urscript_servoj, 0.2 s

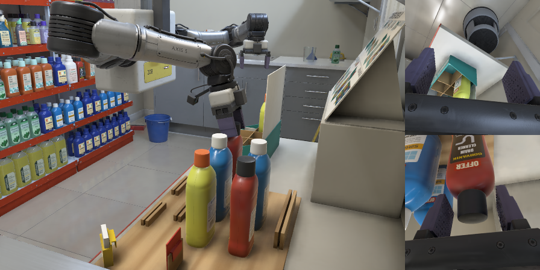R joints 116 65 -122 121 80 -68 57, 480 -327 193, 29 -1 -96, 0 100 -1, 60. L joints 86 71 -70 131 100 -103 -4, 370 320 268, 0 0 -100, 91 42 0, 94. Torso joints 365. Camera 716 -1134 461, -35 88 -32, 93 37 2
servoj([2.0223, 1.1267, -2.1339, 2.1130, 1.4045, -1.1830, 0.9955]) # right
rq_move(92) # right
servoj([1.5035, 1.2472, -1.2272, 2.2882, 1.7420, -1.7956, -0.0766]) # left
rq_move(0) # left
set_torso([0.365])

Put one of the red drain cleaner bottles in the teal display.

servoj([2.0229, 1.1281, -2.1342, 2.1152, 1.4037, -1.1833, 0.9964]) # right
rq_move(200) # right
